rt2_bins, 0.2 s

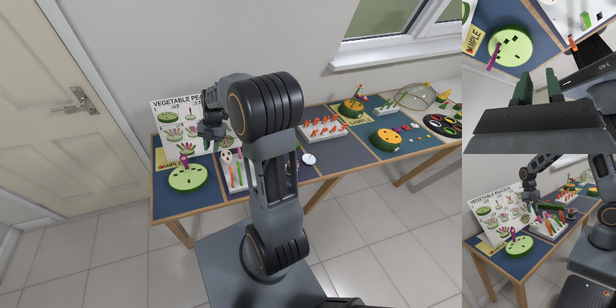R 459 24 965, -20 18 -96, -65 -76 -1, 26. Base. Head -24 52. Camera 9 136 1496, 57 -25 -78, -40 -92 0

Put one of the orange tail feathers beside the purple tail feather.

0 112 106 121 132 133 173 183 128 128 128 128 128
